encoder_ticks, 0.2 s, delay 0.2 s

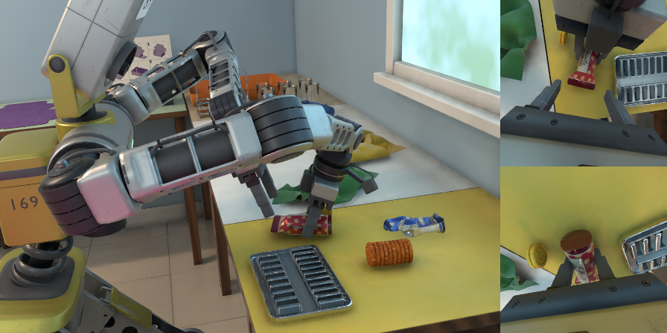R joints 106 9 -120 73 -46 76 68, 439 -12 18, -33 11 -94, -31 -95 0, 37. L joints 114 21 -104 123 86 -71 85, 367 11 76, 33 -10 -94, -30 -95 0, 81. Torso joints 239. Base. Camera 194 -941 514, 13 93 -35, 98 -17 -7
3254,2148,685,2879,1530,2918,2820,37,3349,2289,863,3445,3029,1237,3013,81,239,0,0,2048

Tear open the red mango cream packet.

3255,2148,686,2880,1530,2919,2821,33,3305,2268,810,3419,2962,1276,3024,81,238,0,0,2048
